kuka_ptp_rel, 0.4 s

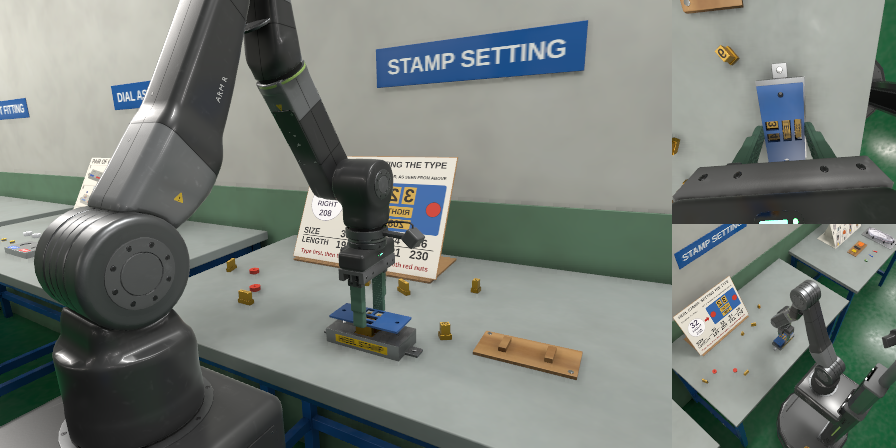R joints 5 39 110 0 31 84, 430 -98 57, 0 0 -100, -100 -1 0, 57. Torso joints 518. Base. Camera -179 -455 392, 80 55 -24, 55 -83 -5

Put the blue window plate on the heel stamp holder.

PTP_REL {A1 0.11, A2 1.27, A3 0.10, A4 0.01, A5 -1.37, A6 -0.11}
GRIP(47.1)
